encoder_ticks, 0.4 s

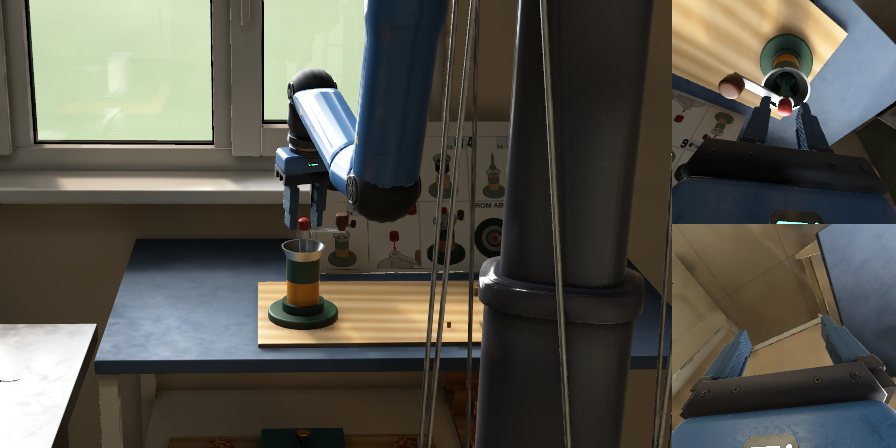R joints 14 27 78 0 -105 -14, 579 -343 970, 0 0 -100, 0 100 0, 94. L joints 33 4 106 -1 -101 4, 420 436 943, 11 8 -99, -60 80 0, 36. Torso joints 789. Base. Camera -1301 -18 1513, 93 21 -31, 23 -97 2
2211,2356,2935,2048,853,1885,94,2420,2093,3249,2040,893,2094,36,789,0,0,2048

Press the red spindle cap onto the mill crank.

2209,2356,2934,2047,853,1886,94,2469,2143,3254,2048,837,2047,36,789,0,0,2048
